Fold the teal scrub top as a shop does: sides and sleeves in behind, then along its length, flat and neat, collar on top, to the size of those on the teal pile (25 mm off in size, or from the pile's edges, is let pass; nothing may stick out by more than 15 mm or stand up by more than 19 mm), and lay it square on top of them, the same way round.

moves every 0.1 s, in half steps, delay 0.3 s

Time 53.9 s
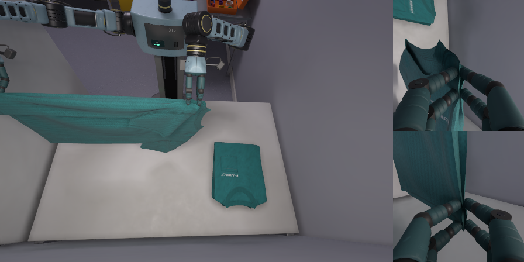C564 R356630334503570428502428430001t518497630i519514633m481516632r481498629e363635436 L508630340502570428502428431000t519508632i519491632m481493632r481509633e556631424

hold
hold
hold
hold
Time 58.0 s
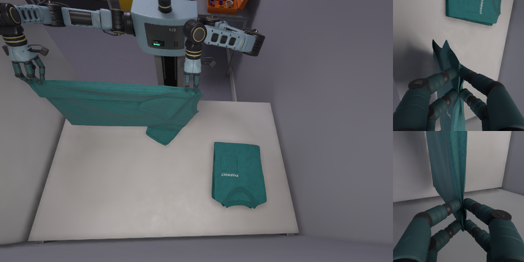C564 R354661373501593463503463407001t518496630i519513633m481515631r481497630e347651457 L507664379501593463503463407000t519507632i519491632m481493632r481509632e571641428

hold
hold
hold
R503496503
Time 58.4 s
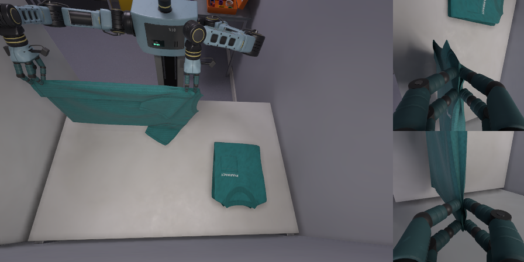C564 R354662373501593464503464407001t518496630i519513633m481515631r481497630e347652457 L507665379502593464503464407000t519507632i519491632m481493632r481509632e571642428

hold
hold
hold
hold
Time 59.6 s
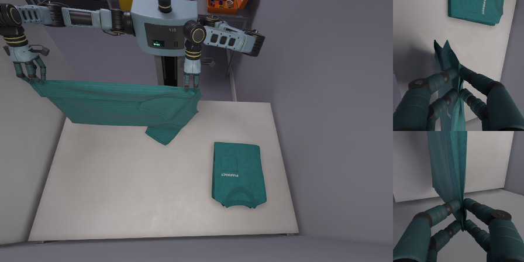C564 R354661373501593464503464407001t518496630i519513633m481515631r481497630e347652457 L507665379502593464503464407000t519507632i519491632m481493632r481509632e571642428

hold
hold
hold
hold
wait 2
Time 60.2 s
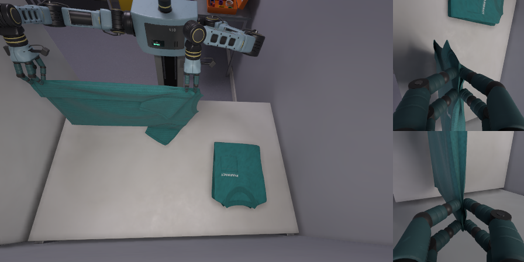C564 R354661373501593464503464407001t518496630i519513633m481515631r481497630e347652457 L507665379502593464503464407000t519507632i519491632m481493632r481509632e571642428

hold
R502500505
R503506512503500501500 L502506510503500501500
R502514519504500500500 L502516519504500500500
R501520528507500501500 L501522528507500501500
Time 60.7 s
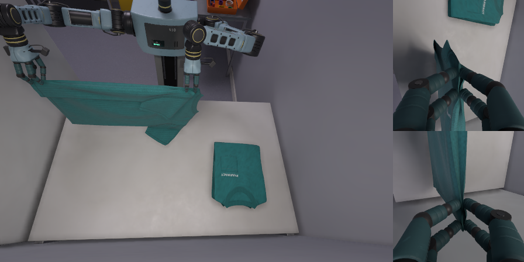C564 R354661373501593464503464407001t518496630i519513633m481515631r481497630e347652457 L507665379502593464503464407000t519507632i519491632m481493632r481509632e571642428

R500524535509500500500 L503526536509500500500
R500524544511500500500 L502524543509500500500
R501522550513500501500 L501522552512500501500
R501520556513500501500 L501520556513500501500
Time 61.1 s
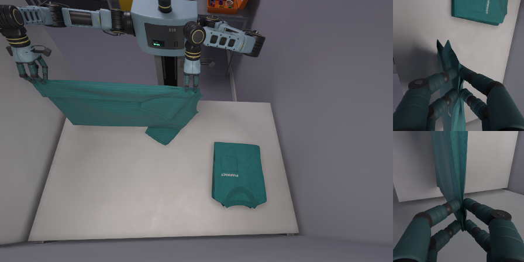C564 R354665377501594467503467406001t518496630i519513633m481515631r481497630e346654459 L507668382501594467503467406000t519507632i519491632m481493632r481509632e572643428

R501520561515500500500 L501520561516500502500
R500520564515498500500 L500522564516500502500
R500520564515500500500 L500522564515500500500e510500509
R499520557513500501500 L502520558515500500500
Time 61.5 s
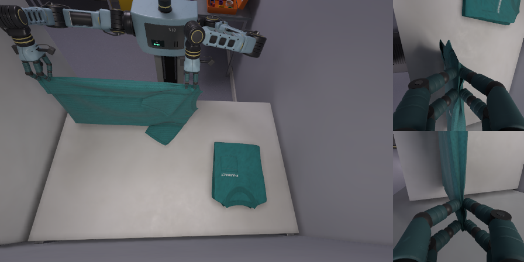C564 R354668385501596473503473404001t518496630i519513633m481515631r481497630e345658463 L506671391501596473504473404000t519507632i519491632m481493632r481509632e574644429

R501520550513500501500 L502516549513500499500
R503520545512500501500e497512523 L503516545511500500500e501502502
R502524543512500501500e498508529 L500518544512500501500e506506504
R502528548512500501500e498508534 L501522546512500501500
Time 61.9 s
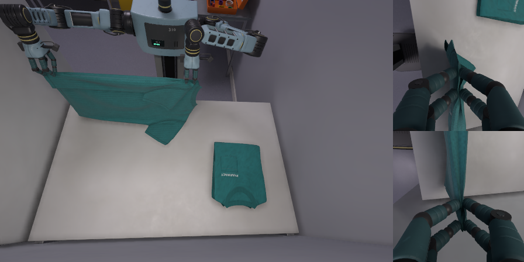C564 R354672395501598480503480402001t518496630i519513632m481515631r481497630e344662467 L506675400501598480504480402000t519507632i519491632m481493632r481509632e576644431

R500532548511500500500e498512534 L502526548512500501500
R501534546511500500500r500536469e499514533 L503528545511500500500
R499536538511500500500 L502530539509500500500
R500536530509500500500 L501528532509500500500
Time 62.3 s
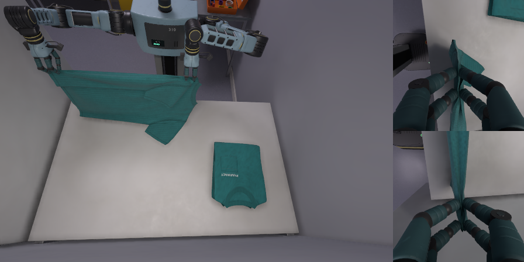C564 R354677402500599486504486401001t518496631i519513632m481515631r481497630e344664473 L506678407500599486504486401000t519507632i519491632m481492632r481509632e577645432

R501526522 L501520522
R501514513 L501512513
hold
hold
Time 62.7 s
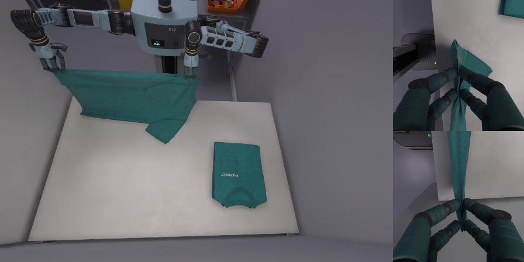C564 R353683407500600490504490401001t518496631i519513632m481515631r481497630e344667477 L506683413501600491504491400000t519507632i519490632m481492632r481509632e578647432

hold
L503498503
hold
hold
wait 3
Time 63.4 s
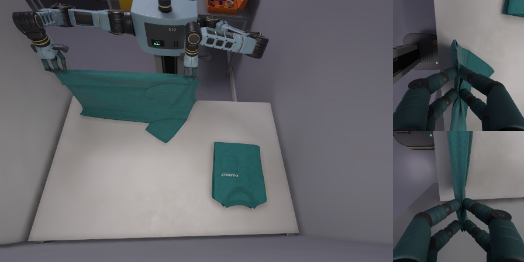C564 R353684408500600491504491400001t518496631i519513632m481514631r481497630e344667478 L506684413500600491504491400000t519507632i519490632m481492632r481509632e578647432

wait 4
R502500505 L502500504
R503506512503500501500 L502506510
R502512519504500500500 L502514519503500501500
R501520528506500499500 L501522528504500500500
R499528533506500499500 L501530532507500501500
R500534535509500500500 L500536535509500500500
R500540535509500500500 L502542534511500500500
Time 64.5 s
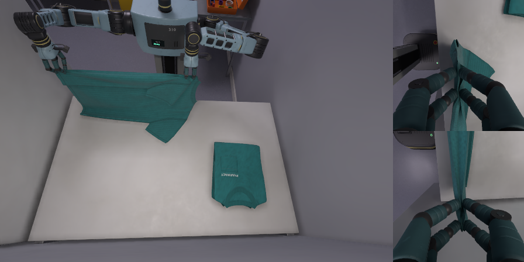C564 R353685409500600492504492400001t518496631i519513632m481514631r481497630e344668480 L506685415500600492504492400000t519507632i519490632m481492632r481509632e579648432

R502546530512500501500e505522520 L502546530511500500500
R503550521512500501500t501528481e504524509 L503550521512500501500
R501550502512500501500i500456467e501518493 L503550501512500501500
R503546483511500500500m500460472e497508479 L503548483512500501500
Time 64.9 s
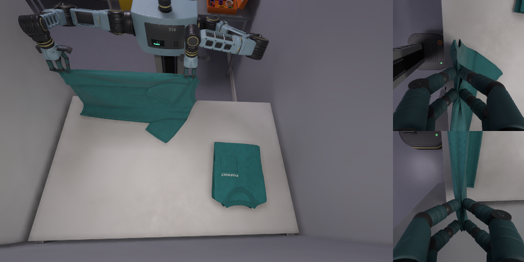C564 R353691414500600496503496400001t518496631i519513632m481514631r481497631e345671485 L505691420500600497504497400000t519507632i519490632m481492632r481509632e580651432

R502540471511500500500e495500465 L503542472509500500500
R502534466509500500500e495498460 L502536466507500501500
R502526466 L502528466504500500500
R502520471504500500500 L504522470504500500500
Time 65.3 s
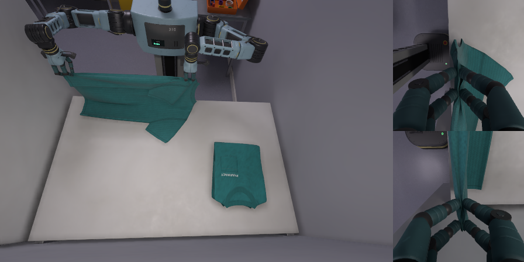C564 R353699414500600503503503400001t518496631i519513632m481514631r481497631e345673482 L505699420500600503504503400000t519507632i519490632m481492632r481509632e580655432

R503512481503500501500 L504514480
hold
hold
hold
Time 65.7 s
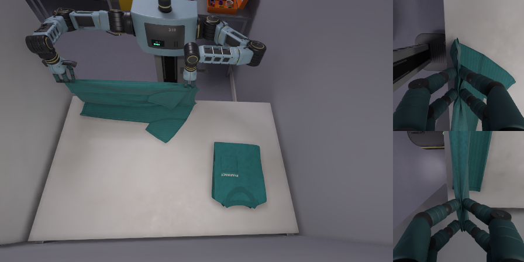C564 R353704409500600507503507400001t518495631i519513632m481514631r481496631e344672477 L506704414500600507504507400000t519507632i519490632m481492632r481509632e579657430

hold
hold
hold
hold
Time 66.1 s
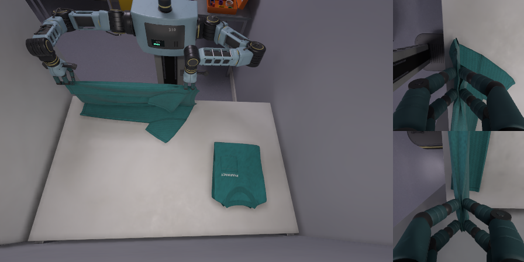C564 R353704408500600507503507400001t518495631i519513632m481514631r481496631e344671477 L506705414500600507504507400000t519507632i519490632m481492632r481509632e579658430

hold
hold
hold
hold
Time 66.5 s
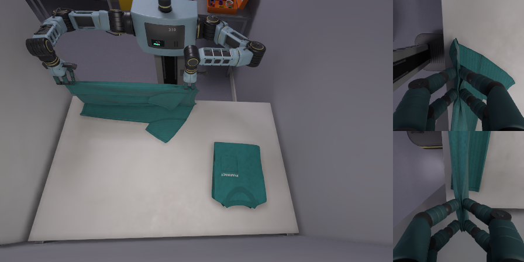C564 R353704408500600507503507400001t518495631i519513632m481514631r481496631e344671477 L506705413500600507504507400000t519507632i519490632m481492632r481509632e579658430

hold
R503496497 L501498493
R502496490503500501500 L501496482503502501500
R502494484504502500500 L502496471504502500500
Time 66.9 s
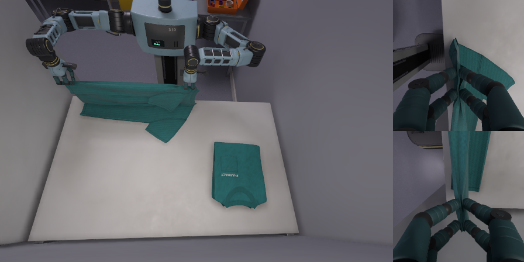C564 R353704408500600507503507400001t518495631i519513632m481514631r481496631e344671477 L506705413500600507504507400000t519507632i519490632m481492632r481509632e579658430

R502496479504504500500 L501498462504504500500
R500496476504504500500 L501500458504504500500
R500496476504504500500 L502500455504504500500
R500498476504504500500 L501500453504504500500
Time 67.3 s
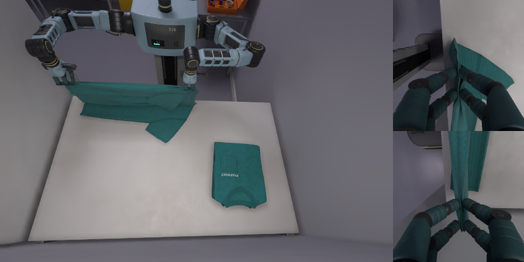C564 R353704406500600508503508400001t518495631i519513632m481514631r481496631e344669474 L506704410500600508503508400000t519507632i519490632m481492632r481509632e578658429

R500500476504504500500 L502502451504504500500
R502504475504504500500 L501506453504504500500
R501506478503504501500 L502508455503504501500
R500506480503504501500 L501508462503504501500
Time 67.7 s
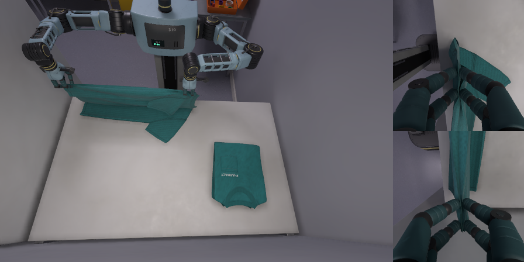C564 R353704402500599511501511401001t518495631i519513632m481514631r481496631e344666469 L505704403500599511500511401000t519507632i519490632m481492632r481509632e575658426

R502504484 L501506469
L503504481
R503500497
hold
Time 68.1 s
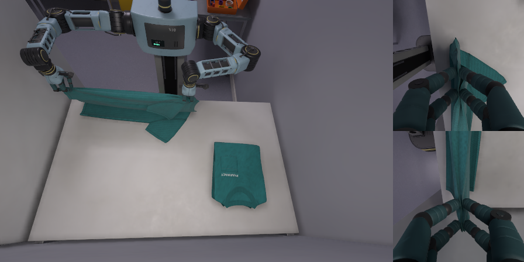C564 R353705398500599513498513401001t518495631i519512632m481514631r481497631e344664465 L505706395500599514498514401000t519507632i519490632m481492632r481509632e572659424

L503500501
hold
hold
hold
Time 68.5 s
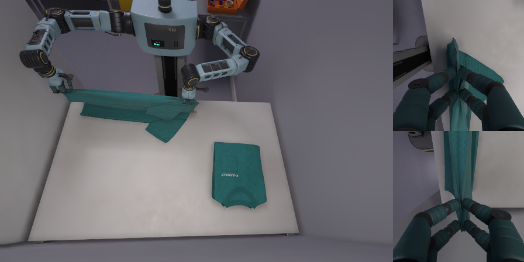C564 R353706397500599513498513401001t518495631i519512632m481514631r481497631e344663465 L505706393500599514498514401000t519507632i519490632m481492632r481509632e572659424

hold
hold
hold
hold
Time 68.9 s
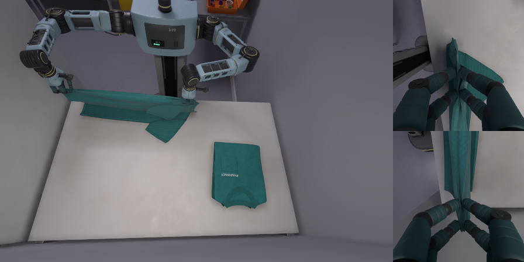C564 R353706397500599513498513401001t518495631i519512632m481514631r481497631e344663465 L505706393500599514498514401000t519507632i519490632m481492632r481509632e572660424

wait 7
R502504495502500499500 L502506495
R501512487 L501514487502500499500
R502520479503502501500 L501524478
R501526473503500501500 L500530471
R500530470503500501500 L501536467503500501500
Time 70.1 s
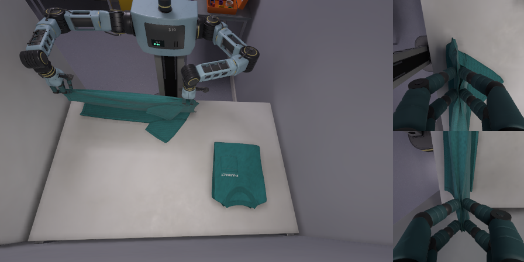C564 R353706396501599514498514401001t518495631i519512632m481514631r481497631e344663464 L505707392500599514498514401000t519507632i519490632m481492632r481509632e571660423

R501532467503500501500e511472462 L502538464
R502536464e514466457 L501542462503502501500
R501536462503502501500e517462451 L503544462
R499538463e519466450 L502546460502502499500
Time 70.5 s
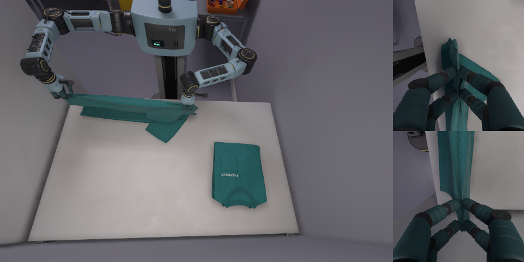C564 R353711391500599516498516401001t518495631i519512632m481514631r481497631e346660459 L505713387500599516498516401000t519507632i519490632m481492632r481509632e568662421

R499538463502502499500e524464446 L501546458502500499500
R501540462502500499500e527466444 L501546458502500499500
R499540463503500501500e531470442 L502546460502500499500
R499540463e534476439 L501546462503500501500
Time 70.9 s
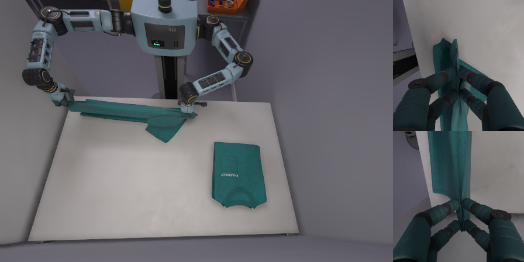C564 R353718384501598518497518402001t518495631i519512632m481514631r481497631e348654451 L505720380501598518497518402000t519507632i519490632m481492632r481508632e564665419

R500538465503500501500e537482440 L501544462
R501536469e536488442 L502542464503500501500
R500532471e535490447 L501538469
R500530476500502500500e533496452 L501534473
